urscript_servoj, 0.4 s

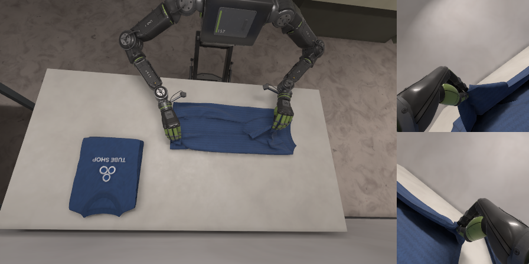R joints 32 57 -52 102 -27 -14 89, 579 -223 871, 64 27 -72, 67 26 69, 0, tips 15 33 124, 20 47 124, 4 45 124, -13 47 121, -28 49 110. L joints 5 59 -28 121 -37 -28 89, 514 249 915, 77 -15 -63, -61 15 -78, 0, tips 14 -38 125, 21 -50 126, 3 -49 126, -12 -47 122, -28 -48 109. Torso joints 386. Base. Camera 833 -206 1740, -31 9 -95, -2 99 10
servoj([0.5508, 0.9923, -0.9111, 1.7742, -0.4640, -0.2491, 1.5490]) # right
rq_move(255) # right
set_thumb([0.015, 0.033, 0.124]) # right
set_index([0.020, 0.047, 0.124]) # right
set_middle([0.004, 0.045, 0.124]) # right
set_ring([-0.013, 0.047, 0.121]) # right
set_little([-0.028, 0.049, 0.110]) # right
servoj([0.0796, 1.0367, -0.4941, 2.1111, -0.6453, -0.4939, 1.5563]) # left
rq_move(255) # left
set_thumb([0.014, -0.038, 0.125]) # left
set_index([0.021, -0.050, 0.126]) # left
set_middle([0.003, -0.049, 0.126]) # left
set_ring([-0.012, -0.047, 0.122]) # left
set_little([-0.028, -0.048, 0.109]) # left
set_torso([0.386])
set_base([0.000, 0.000, 0.0000])

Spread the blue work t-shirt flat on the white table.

servoj([0.3993, 0.9438, -0.7288, 1.7363, -0.5985, -0.1020, 1.5825]) # right
set_thumb([0.017, 0.050, 0.118]) # right
set_index([0.020, 0.038, 0.120]) # right
set_middle([0.005, 0.043, 0.123]) # right
servoj([-0.0682, 0.9486, -0.3726, 2.0780, -0.8544, -0.3825, 1.6600]) # left
set_thumb([0.017, -0.059, 0.117]) # left
set_index([0.020, -0.038, 0.121]) # left
set_middle([0.004, -0.043, 0.122]) # left
set_ring([-0.012, -0.048, 0.122]) # left
